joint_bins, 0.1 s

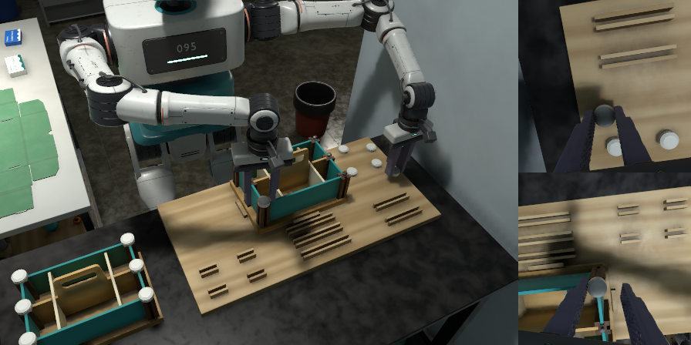R joints 100 -4 -98 70 -78 85 -97, 459 84 154, 0 0 -100, -16 -99 0, 48. L joints 106 80 -121 91 -88 75 15, 410 518 59, 0 0 -100, 9 -100 0, 30. Torso joints 299. Base. Camera 1124 -184 986, -64 25 -72, 34 94 2

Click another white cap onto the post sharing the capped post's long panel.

131 137 130 132 129 131 123 88 132 126 133 135 129 136 137 0 128 128 128 128
